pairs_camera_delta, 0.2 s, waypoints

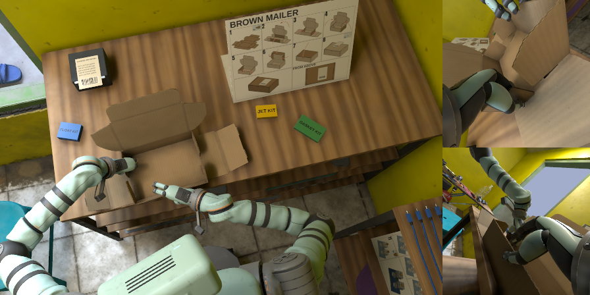R -179 138 1240, -58 2 81, -72 -48 -50, 33, tips 13 16 104, 18 60 105, 3 64 104. L -297 66 1320, -11 12 99, -92 35 -15, 0, tips 8 -28 104, 17 -35 103, 4 -38 103. Base. Camera 1296, 2 -31 -95

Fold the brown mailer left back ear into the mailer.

R: position x=-5 y=-19 z=-1 rotation rx=-0.1 ry=+0.1 rz=+0.1 grip=-11 thumb thumb_x=+0 thumb_y=+11 thumb_z=-2 index index_x=+0 index_y=-6 index_z=-1 middle middle_x=+0 middle_y=-3 middle_z=+0 | L: position x=-1 y=+3 z=+9 rotation rx=+5.9 ry=-1.8 rz=+0.7 thumb thumb_x=+8 thumb_y=-31 thumb_z=-15 index index_x=-2 index_y=+16 index_z=-10 middle middle_x=+0 middle_y=+7 middle_z=-4 | base forward=+0 left=+0 turn_left=+0.0
